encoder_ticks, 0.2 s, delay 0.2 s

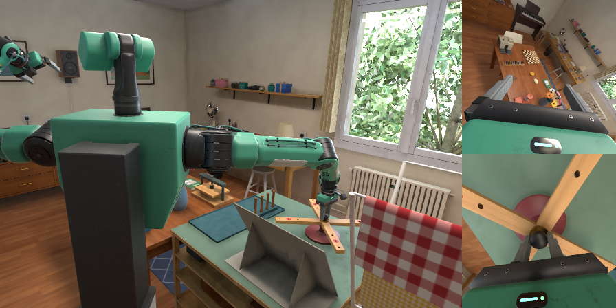R joints 77 66 -118 48 -65 58 116, 530 -752 110, 0 0 -100, -64 77 0, 34. L joints 18 86 38 117 -96 84 52, 467 513 746, 90 0 -44, 19 -89 41, 110. Torso joints 800. Base. Camera -721 -315 786, 96 3 -29, 4 -100 3
2928,2795,701,2593,1311,2704,3373,34,2249,3022,2485,3382,952,3002,2635,110,800,0,0,2048

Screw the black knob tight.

2939,2794,681,2593,1327,2698,3866,1,2249,3021,2485,3382,952,3003,2634,110,800,0,0,2048
